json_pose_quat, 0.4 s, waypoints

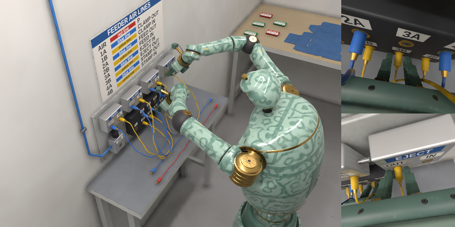R 681 -200 255, 64 -1 -77, -2 -100 1, 24. L 680 -76 100, 64 -2 -77, -1 -100 1, 24. Base. Camera -121 1106 1311, 40 -64 -66, -86 -51 -3
{"right": {"position": [0.681, -0.200, 0.255], "rotation": [0.006, 0.940, -0.006, 0.340], "gripper": 0.024}, "left": {"position": [0.680, -0.076, 0.100], "rotation": [0.008, 0.941, -0.003, 0.338], "gripper": 0.024}, "base": [0.000, 0.000, 0.000]}

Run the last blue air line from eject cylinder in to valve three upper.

{"right": {"position": [0.590, -0.240, 0.269], "rotation": [0.043, 0.944, -0.128, 0.301]}, "left": {"position": [0.598, -0.072, 0.211], "rotation": [-0.012, 0.946, 0.060, 0.318]}, "base": [-0.001, 0.000, 0.000]}
